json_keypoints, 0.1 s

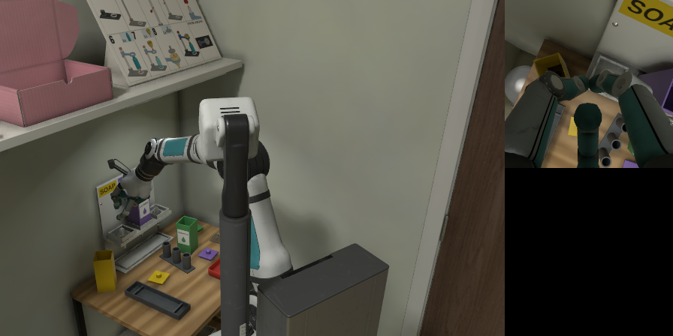R 681 149 1051, 42 39 -82, 2 -90 -43, 36, tips 0 -13 147, 12 -4 147, 26 36 147, 12 -17 93, -43 -14 147. Camera -601 530 1802, 74 -51 -43, -56 -83 2
{"arm": {"points": [630.8, 102.0, 1149.2, 680.7, 174.8, 1063.2, 681.8, 123.9, 1039.1], "thumb": [0.0, -12.6, 146.9], "index": [12.2, -3.6, 146.7], "middle": [26.3, 36.3, 146.5], "ring": [11.9, -17.4, 93.2], "little": [-42.6, -14.0, 147.1]}}

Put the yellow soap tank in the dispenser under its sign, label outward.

{"arm": {"points": [620.4, 115.1, 1119.3, 657.7, 194.8, 1032.9, 665.9, 144.7, 1008.6], "thumb": [0.0, -12.4, 146.9], "index": [11.6, -3.5, 146.5], "middle": [26.2, 36.5, 146.4], "ring": [12.3, -17.3, 93.5], "little": [-43.1, -14.5, 147.1]}}
